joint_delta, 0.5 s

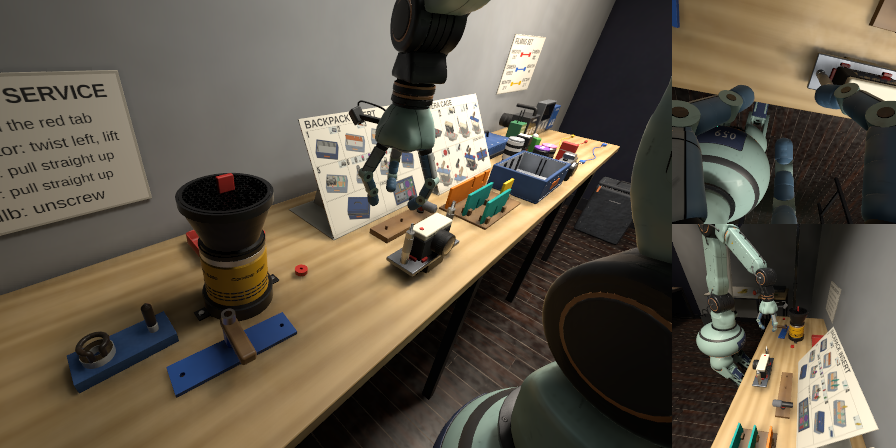R joints 23 -2 125 4 49 82, 313 -133 1038, 2 0 -100, -31 -95 0, 58, tips 0 -37 147, 33 19 147, -32 18 147. Torso joints 270. Base. Camera 35 284 1278, 59 -60 -53, -68 -73 7

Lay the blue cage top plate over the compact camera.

R328432455476610162499t500500500i500500500m500500500
